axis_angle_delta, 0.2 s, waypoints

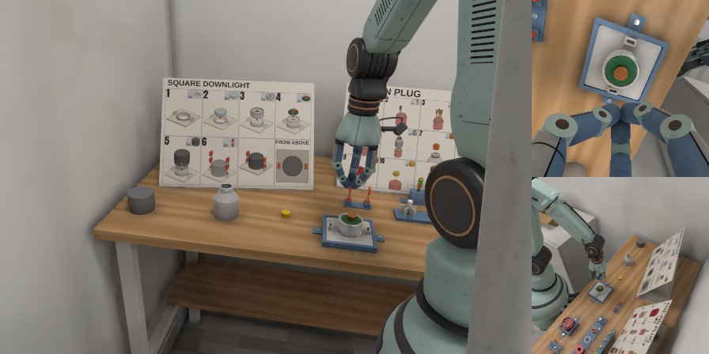R 225 -165 140, 1 1 -100, -30 95 1, 0, tips 0 -8 147, 7 4 148, -6 4 148. Base. Camera -69 547 497, 53 -73 -43, -79 -61 5

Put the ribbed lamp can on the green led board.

position: -1.0 -0.6 -2.4; rotation: -0.21 0.31 0.92 1.3; gripper: 0.0; thumb: 0.0 0.3 -0.1; index: -0.6 -0.3 -0.3; middle: 0.6 -0.3 -0.3
